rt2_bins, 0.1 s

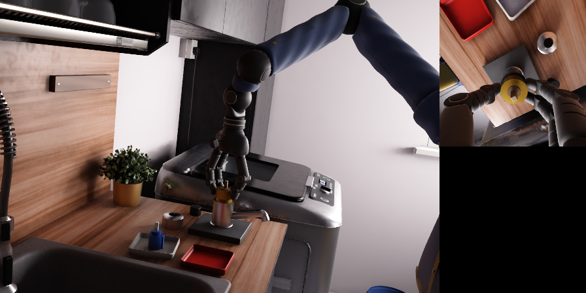R 676 -253 124, 1 0 -100, 85 -53 1, 43, tips 0 -33 176, 15 33 178, -15 33 178. Camera 400 975 490, 24 -95 -19, -96 -26 11

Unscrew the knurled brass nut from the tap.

0 128 128 128 128 128 111 176 128 127 128 128 130 128 128 130 128
